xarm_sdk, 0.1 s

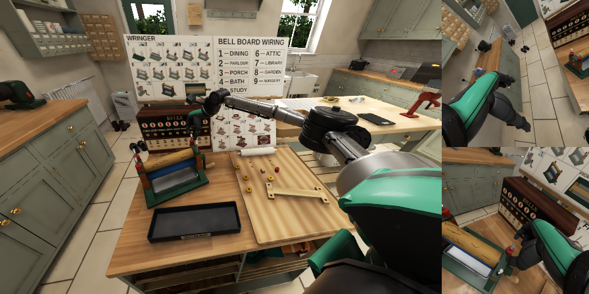R 639 -208 229, -3 31 -95, 99 14 1, 26, tips 15 18 124, 15 75 125, 6 44 74, -10 40 66, -21 40 59. L 419 338 505, 0 0 -100, -100 0 0, 96, tips 15 12 123, 21 -106 124, 4 -106 125, -13 -107 122, -28 -104 102. Base. Head -29 35. Camera 89 -43 573, 70 -40 -59, -49 -87 1
right.set_servo_cartesian([638.9, -208.3, 229.0, 179.1, -18.2, 98.3])
right.set_gripper_position(233)
right.move_thumb(14.8, 18.2, 124.1)
right.move_index(14.8, 75.3, 125.1)
right.move_middle(6.4, 43.8, 73.7)
right.move_ring(-9.8, 40.4, 66.1)
right.move_little(-20.9, 39.6, 59.4)
left.set_servo_cartesian([419.3, 337.8, 505.2, 179.9, 0.0, -90.0])
left.set_gripper_position(850)
left.move_thumb(15.0, 12.0, 123.1)
left.move_index(21.1, -105.6, 124.2)
left.move_middle(4.0, -106.2, 125.3)
left.move_ring(-12.5, -106.9, 121.5)
left.move_little(-28.1, -104.4, 102.2)
base.move(0.0, 0.0, 0.0)
head.move(-29.3, 34.9)

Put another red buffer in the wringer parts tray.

right.set_servo_cartesian([638.7, -207.7, 203.9, 179.1, -18.2, 98.3])
right.set_gripper_position(232)
right.move_thumb(14.8, 17.4, 124.1)
right.move_index(14.5, 75.2, 124.8)
right.move_middle(6.4, 43.9, 73.9)
right.move_ring(-9.8, 40.4, 65.4)
right.move_little(-20.7, 39.6, 59.5)
left.set_servo_cartesian([419.4, 337.9, 505.2, 179.9, 0.0, -90.0])
base.move(-0.2, 0.1, 0.0)
